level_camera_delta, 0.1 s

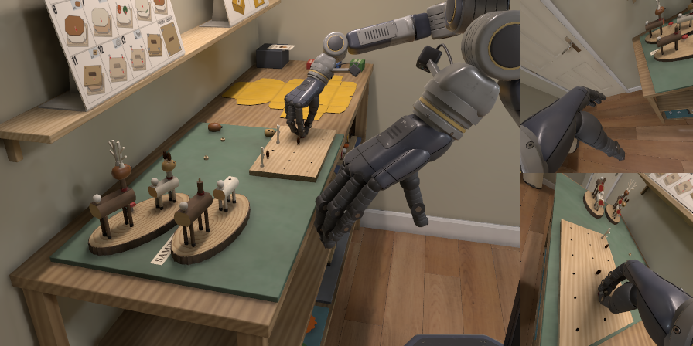R 97 520 1263, -6 100 -5, -79 -8 -61, 2, tips 14 37 124, 24 54 126, 6 55 125, -10 40 63, -21 39 57. L 123 332 513, 0 100 0, 99 0 12, 96, tips 15 12 123, 21 -106 124, 4 -106 125, -13 -107 122, -28 -104 102. Base. Camera 565, -2 45 89, 100 3 0

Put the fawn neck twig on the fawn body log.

R499490499500500500498t501506498i499495498m500497499r500500497l501501498 L500500500 B500500500
